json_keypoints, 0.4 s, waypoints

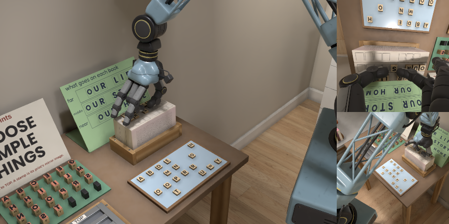R 704 -93 921, 4 13 -99, 28 95 13, 17, tips 0 -22 158, 30 106 170, 0 18 160, -30 107 170. Camera 131 787 1608, 40 -73 -56, -88 -47 -2
{"arm": {"points": [699.9, -108.9, 1040.1, 698.8, -111.0, 918.7, 709.4, -75.6, 923.7], "thumb": [0.0, -22.3, 157.8], "index": [30.3, 106.5, 169.9], "middle": [0.0, 18.3, 160.2], "ring": [-30.3, 106.7, 169.9]}}

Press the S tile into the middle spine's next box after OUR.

{"arm": {"points": [697.5, -117.3, 1030.4, 696.3, -119.2, 909.0, 706.9, -83.9, 914.0], "thumb": [0.0, -21.1, 157.6], "index": [30.3, 123.3, 158.2], "middle": [0.0, 18.4, 160.1], "ring": [-30.3, 123.3, 158.1]}}
